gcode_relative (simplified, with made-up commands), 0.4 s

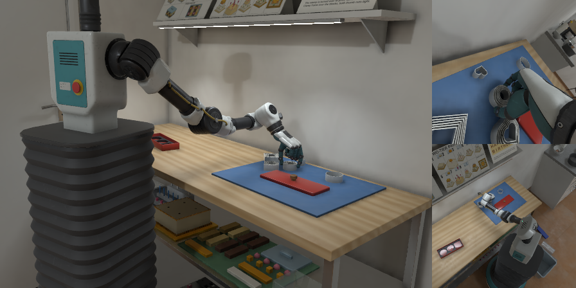R 567 -473 31, 0 0 -100, 5 -100 0, 34, tips 15 13 124, 15 80 126, 7 44 66, -10 41 59, -22 41 53. Base. Camera -915 -1019 500, 83 50 -25, 52 -85 1

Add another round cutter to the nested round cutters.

G91 G1 X0.5 Y-0.1 Z-0.3 A0.0 B0.0 C0.0 S33.8
M100 (thumb) -0.6 -6.6 0.1
M100 (index) -0.5 6.5 0.6
M100 (ring) 0.1 0.1 -0.6
